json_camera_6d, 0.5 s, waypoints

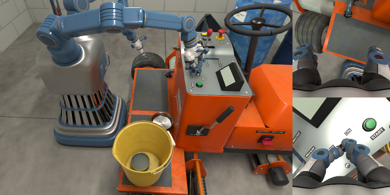R 253 -149 943, 40 78 49, -75 58 -31, 0, tips 0 -5 111, 16 10 119, -15 22 117. L -33 -358 1501, 44 52 73, 29 68 -67, 115, tips 0 72 116, 15 -71 117, -15 -70 117. Camera 1073, 0 -70 -71
{"right": {"position": [0.253, -0.149, 0.943], "rotation": [0.525, 0.242, -0.816, -0.752, 0.581, -0.312], "gripper": 0.000, "thumb": [0.000, -0.005, 0.111], "index": [0.016, 0.010, 0.119], "middle": [-0.015, 0.022, 0.117]}, "left": {"position": [-0.033, -0.358, 1.501], "rotation": [0.847, -0.511, -0.150, 0.292, 0.681, -0.671], "gripper": 0.115, "thumb": [0.000, 0.072, 0.116], "index": [0.015, -0.071, 0.117], "middle": [-0.015, -0.070, 0.117]}}

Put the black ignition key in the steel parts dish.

{"right": {"position": [0.252, -0.154, 0.937], "rotation": [0.524, 0.241, -0.817, -0.753, 0.579, -0.312], "gripper": 0.001, "thumb": [0.000, -0.001, 0.106], "index": [0.010, 0.004, 0.116], "middle": [-0.015, 0.023, 0.118]}, "left": {"position": [-0.033, -0.358, 1.501], "rotation": [0.852, -0.500, -0.155, 0.278, 0.684, -0.675], "gripper": 0.115, "thumb": [0.000, 0.071, 0.116], "index": [0.015, -0.071, 0.117], "middle": [-0.015, -0.070, 0.117]}}
